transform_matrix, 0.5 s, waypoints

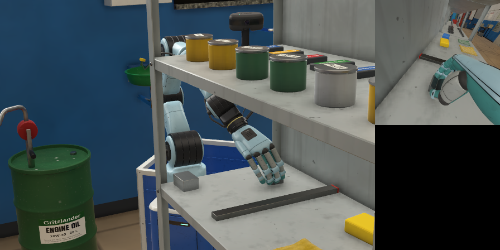R 576 415 26, -16 36 -92, 75 65 12, 34, tips 18 32 147, 25 84 149, 5 84 149, -15 80 145, -33 83 130. Camera 2087 747 625, -89 -35 -28, -36 93 -3
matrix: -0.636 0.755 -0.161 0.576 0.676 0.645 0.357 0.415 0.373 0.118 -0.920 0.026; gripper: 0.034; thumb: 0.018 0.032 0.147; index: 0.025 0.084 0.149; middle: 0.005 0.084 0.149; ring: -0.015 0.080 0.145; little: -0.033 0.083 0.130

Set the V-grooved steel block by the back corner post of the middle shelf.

matrix: -0.636 0.755 -0.161 0.579 0.675 0.645 0.357 0.412 0.373 0.119 -0.920 0.048; gripper: 0.019; thumb: 0.022 0.069 0.133; index: 0.024 0.059 0.142; middle: 0.006 0.070 0.145; ring: -0.015 0.077 0.145; little: -0.033 0.080 0.130
